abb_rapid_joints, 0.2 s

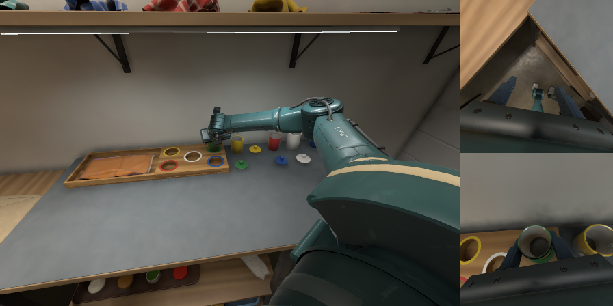R joints 87 56 -104 79 -132 49 70, 642 -451 67, 63 -31 -71, -43 -90 2, 53. L joints 78 59 -70 120 -97 97 59, 417 239 139, 14 0 -99, 0 -100 0, 80. Torso joints 400. Base. Head -42 36. Camera 94 -59 484, 60 -54 -59, -67 -74 0
T_ROB_R: MoveAbsJ [87.2,56.3,-104.5,78.6,-132.2,49.5,69.6], vmax, fine, tool0;
T_ROB_R: g_MoveTo 52.7;
T_ROB_L: MoveAbsJ [78.4,58.8,-70.4,120.1,-97.5,97.2,59.3], vmax, fine, tool0;
T_ROB_L: g_MoveTo 79.5;
Set_torso [399.8];
Set_base [0.0,0.0,0.0];
Set_head [-41.9,35.9];

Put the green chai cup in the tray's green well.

T_ROB_R: MoveAbsJ [86.6,56.1,-104.5,78.3,-132.8,49.0,70.1], vmax, fine, tool0;
T_ROB_R: g_MoveTo 47.8;
Set_base [0.1,0.3,0.0];
